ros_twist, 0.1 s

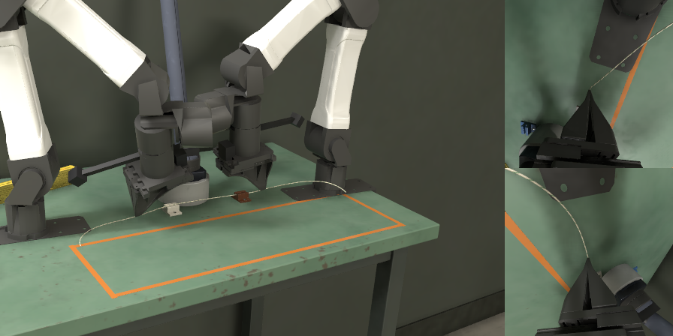R 74 -114 836, -38 23 -90, -92 -9 37, 0. L 44 151 843, -14 12 -98, 99 9 -13, 0. Camera 1107 -465 1305, -83 46 -33, 47 88 6

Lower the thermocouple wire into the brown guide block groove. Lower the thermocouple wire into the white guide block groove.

right_twist: {linear: {x: -0.017, y: -0.002, z: -0.004}, angular: {x: -0.05, y: 0.00, z: 0.00}}
right_gripper: {position: 0.000}
left_twist: {linear: {x: -0.003, y: -0.003, z: -0.003}, angular: {x: 0.00, y: 0.00, z: 0.00}}
left_gripper: {position: 0.000}
